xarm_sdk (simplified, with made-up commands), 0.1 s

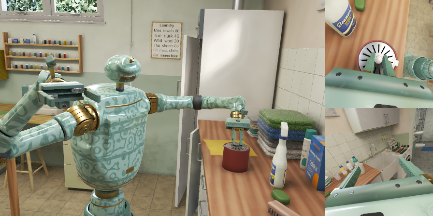R 376 -489 423, 95 -29 -7, -30 -96 1, 110. L 574 300 128, 24 -50 -83, -90 -44 0, 22. Base. Camera 928 -932 558, -53 82 -22, 84 55 4
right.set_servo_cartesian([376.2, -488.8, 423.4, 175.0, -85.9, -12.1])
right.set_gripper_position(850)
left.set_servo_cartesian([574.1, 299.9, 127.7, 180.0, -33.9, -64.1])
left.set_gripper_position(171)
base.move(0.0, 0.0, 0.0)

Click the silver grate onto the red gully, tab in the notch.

right.set_servo_cartesian([376.0, -489.0, 423.3, 175.2, -86.0, -12.4])
left.set_servo_cartesian([573.8, 300.0, 126.2, 180.0, -33.8, -64.1])
left.set_gripper_position(95)
